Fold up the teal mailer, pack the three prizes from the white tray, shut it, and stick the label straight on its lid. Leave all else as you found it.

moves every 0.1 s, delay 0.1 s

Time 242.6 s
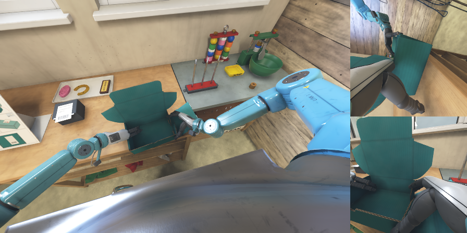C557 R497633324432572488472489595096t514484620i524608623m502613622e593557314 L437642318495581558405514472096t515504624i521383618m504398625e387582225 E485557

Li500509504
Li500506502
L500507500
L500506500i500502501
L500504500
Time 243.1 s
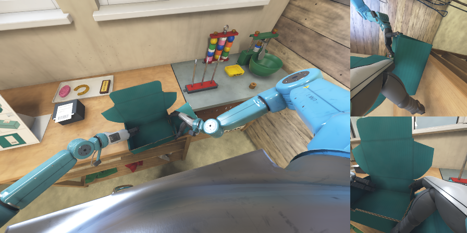C557 R497633324432572488472489595096t514484620i524608623m502613622e593557314 L437642318495581558405514472090t515504624i521396625m504401625e387582225 E485557

L500502500i500499500
L499500501i500498499
L499497501
L500493500
L500487499497499500500
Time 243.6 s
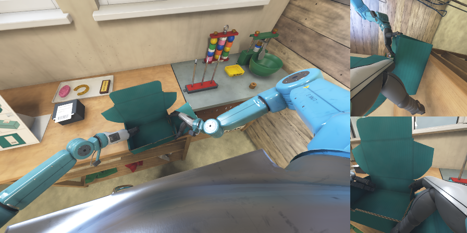C557 R497633323432572488472489595096t514484620i524608623m502613622e593557314 L437641318494581558405513472090t515505624i521397625m504401625e387582224 E485557

L499484499493499499500i500497499
L499482499491499498500i500498500
L499483497490499497500i501500500
L499484496490499497500i500502500
L499485496490499498500i500504500
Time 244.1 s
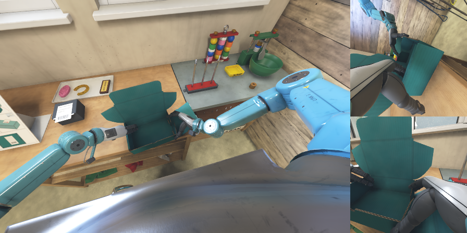C557 R497633323432572488472489595096t514484620i524608623m502613622e593557314 L437633316495587548406512469090t515505624i521397625m504401625e384579225 E485557

L499486496490499498500
L498487495489499497500i500502500
L498487495489499497500
L498488494490499497500
L497490493490499497500
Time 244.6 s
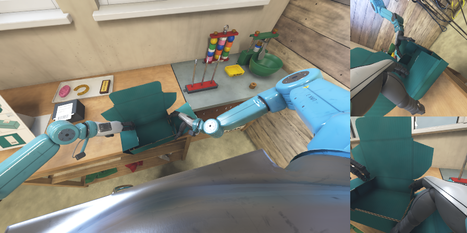C557 R497633323432572488472489595096t515484620i524608623m502613622e593557314 L436626313498595531407510465088t515505624i521401625m504401625e382575229 E485557

L496492491490499498500
L494494489490499498500
L493495488490499497500
L492500489491499498500
L492505491494500498500
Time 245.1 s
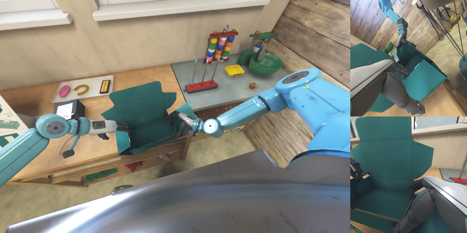C557 R497633323432572488472489595096t515484620i524608623m502613622e593557314 L434621307503599514408508462088t515505624i521401625m504401625e380572230 E485557

L494505495497500499500
hold
hold
hold
R499502500t501504502i497497501m502497501 L502500501500500494500
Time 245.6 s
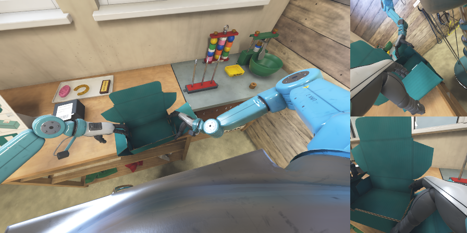C557 R497633323432572488472489595096t515484620i524608623m502613622e593557314 L432623304504600508408507461088t515505624i521401625m504401625e379571229 E485557

R499503500t501509503i497493502m502495501 L504500501501501487500
R499504501t501515504i497490503m502493502 L503503500504501482500
L501507499508500480500
R499504500 L500511498510500478500
R499504500t500508502m502494502 L500513498510500477500
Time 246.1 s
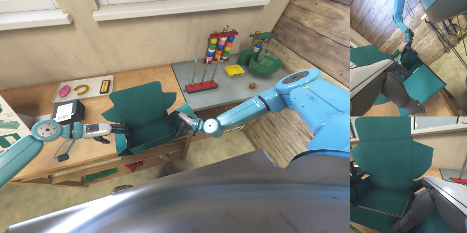C557 R497633324432572488472489595096t516490623i525604624m502611622e593558314 L434624305527595514412530463088t515505624i521401625m504401625e381574224 E485557

Rt499504502i496496502m502495502 L501513499510500477500
Rt499502501i496498501m502496502 L502512499510499479500
Rt499501500m502498501 L501507499507499486500
Rt500501500i496499500
Rt500499500i496499500m502499501
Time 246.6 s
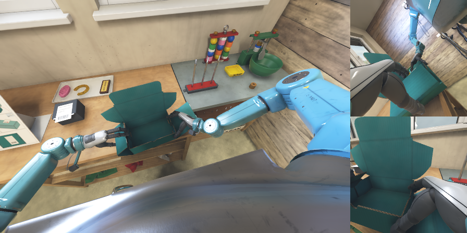C557 R497633324432572488472489595096t516489623i525605625m502610623e593557314 L436628304559576529430565470088t515505624i521401625m504401625e391586220 E485557

hold
hold
Rt500501500i497501500m502500500 L500502503t500494500i500506500m500505500
Rt500499500i497503499m502501500 L502502506499501501500t500488500i500511500m500511500
R498504498t500497498i497506497m502502499 L505501506499501502500t500488500i500512500m500512500
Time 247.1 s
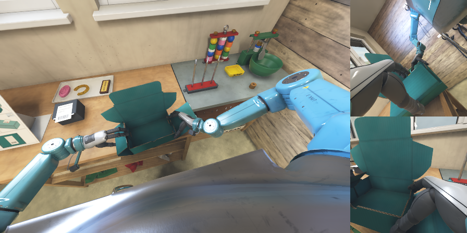C557 R497633324432572488472489595096t515486622i525604625m502609624e593558314 L436629304559575529431566471086t515503624i521403625m504402625e391587220 E485557

Ri497506497 L508499505499500503500t500488500i500512500m500512500
Rt500498498i496507496m503501500 L509498505498499504500t500493501i500503501m500501500
Ri496507496 L510498505498500505500t501476499i500511500m500504499
Ri495508495 L511499505498500505500t502461496i499519499m500508499
Ri494507495m504499501 L512499505497500506500t503458494i499524498m500511499
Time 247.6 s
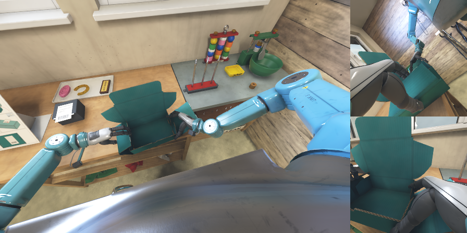C557 R497633324432572488472489595096t515483620i525609623m502613622e592558314 L439628307554580526426560469071t515497624i521411626m504410626e390586222 E485557

R499503499i494506495m505497501 L513499506497500506500t503458492i499525497m500513498
Ri493506494 L514499506497501507500
Rt501500501i492504494m506493502 L514498505497501507500t503459492
Rt501499500i494501498m505494501 L513498504497500507500
Rt501506502i496494504m504492502 L510498504501500507500
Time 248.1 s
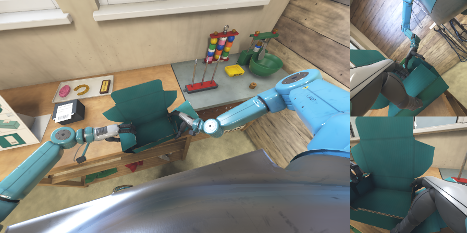C557 R498634324432572488472489596096t514482620i524614618m501619620e593558314 L444628309542588521418547466064t516494624i521414626m504413625e388583226 E485557

Ri497493505 L508500504505500509500
Rm503492503 L506505506506499513500e496494507
L505511508505499518500t500461492i500523497e498494511
L504515511504498520500
L503516512504497520500
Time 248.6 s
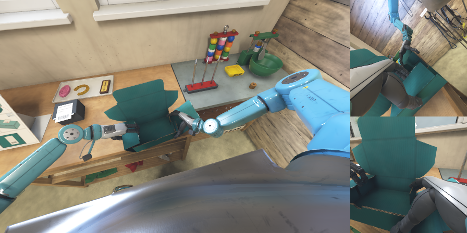C557 R498634325432572489473489596096t515486621i525612621m500617620e592558314 L446630311519595525410527466061t517491624i521415625m504414625e386579230 E485557

L502515512505496518500t500467494
L501513510504496515500t501474496i499515499m500503500
L501510507503498509500t500482499i499511500m500497501
Ri496494502 Lt501489500i500506500m500494501
L500505503500500501500t501494501i500504501
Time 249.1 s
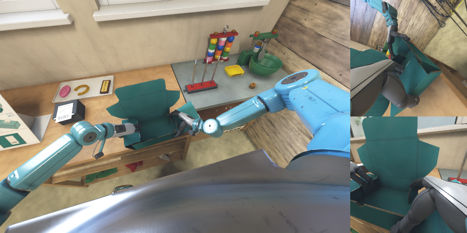C557 R498634325432572490473489596096t515487621i525612621m499617620e592558314 L445635316490594531408503462049t514485623i521419625m504421624e388582235 E485557

L500505503t501495501i500503501m500496501
Lt501491500i499506500m500499500
Lt501484499i499511500m500502500
Lt502480498i499513499m500504499
L500503502t501485499i499509500m500503500
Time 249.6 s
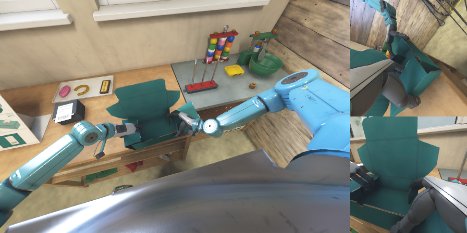C557 R498634325432572490473489596096t515487621i525611621m499617620e592558314 L445636316489594532408502462054t514487624i521418625m504416625e389582235 E485557

R498504497 L502501502500503500500t500497500i500502500m500499500
R498506497 L503499503500505500500t500503500i500499500m500496500
R498507498 L503499505499504499500t500503500i500499500m500495500
R499507498 L501498505498502497500t499503500i500499500m500496500
L499496506498502494500t499502500i500498500m500496500
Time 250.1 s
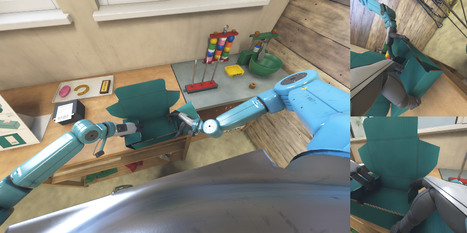C557 R497634325432572489473488595096t516487621i527610622m500615621e592559314 L446635317491594532406503466058t515489624i521416625m504416625e389582236 E485557

Rm504495502 L498494506499503490500t499507500i500494500m500494500
Rt500502501i494494502 L497492506500504487500t500513500i500487500m500489500
Rt500503501m504494502 L496491505501504484500t500515500i500487500m500490501
Rt500504501i494493502 L494490505501504483500t501510500i500494500m500495500
Ri494494502 L494490505501504482500m500499500
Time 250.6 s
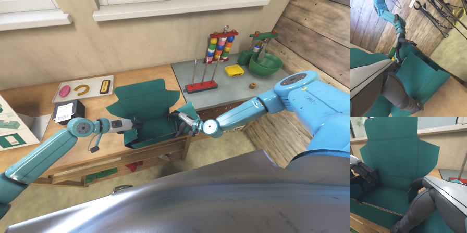C557 R497635325431572489472488595096t515488622i527610622m500614621e592559313 L446632319511594531406520471083t515503624i521403625m504404625e388580237 E485557

Rt500502500m504495502 L496491504502504482500t500498500
L498492503503503484500t500496500
Rt499500500 L502493503503501490500t500496501
L505495504502500495500
L507497504500500500500t499496501
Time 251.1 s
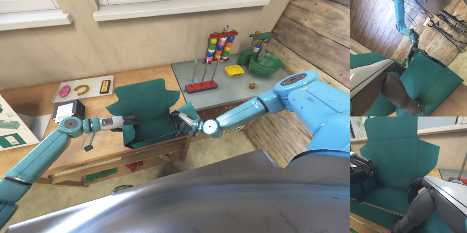C557 R497635325431572489472488595096t515490622i527609622m500614621e592559313 L446627321538586533414546477087t516506624i521403625m504403625e391584235 E485557

L509498504499500503500
Ri494496502 L509499504499500505500t499494501
L509500504498499505500t498494501
Rt500499500 L507500503498499504500t498493501
Rt500498500 L506500503499499503500t498492501
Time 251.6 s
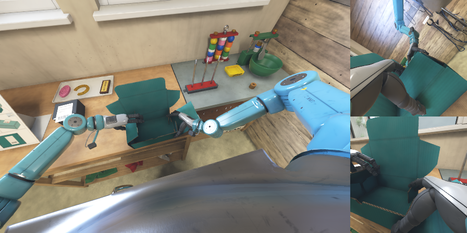C557 R498635325432572489472488595096t515490622i527610622m500614621e592559313 L449626323534588532412542476088t516507624i521403625m504403625e391583238 E485557

Rt500497499i494496501m504496502 L505500502499500502500
Lt499490501
Rt501498499i494497501
Lt499490501
Rt501501501i494495502 Lt499490502
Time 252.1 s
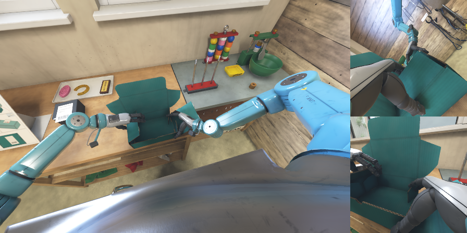C557 R498635325432572489472488595096t515486621i528611622m500614621e592559313 L450626323530590531411538475087t515506624i521403625m504403625e391582239 E485557

Rt500502501m504495502 Lt499490502
Lm500499500
Rm504496502 L502501501500501500500t499497502i500496500m500493500
Rt501500500i494496501 L502501501500503500500t500501501i500494500m500490500
L503501501500503499500t500502500i500494499
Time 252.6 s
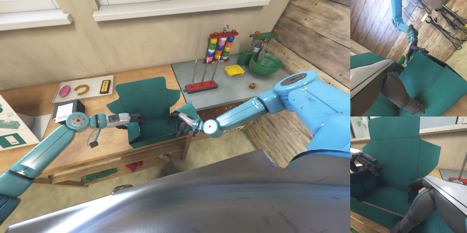C557 R498635325432572489472488595096t515486621i528611622m500613621e592559313 L451626323530590531411538475088t515505625i521402625m504402625e391582239 E485557

R499505498t500499500 Lt500501500i500495499
L502500501501501498500t499500499
L502500501501501497500t499500500
L501500500502501496500
L501500500502501496500
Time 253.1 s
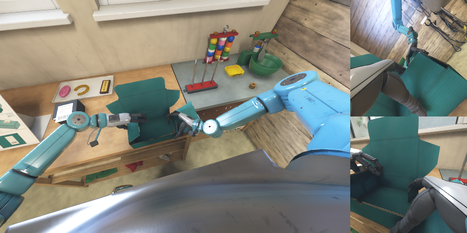C557 R497635325432572489472488595096t515485621i528611622m500613622e592559314 L451626324533589531411541478096t515513623i522395624m504394625e392583240 E485557

L501500500501500497500
Rt500500499i493497501
Rm504497501 L500501501
L500501501
Rt500502501i493495502m504496502
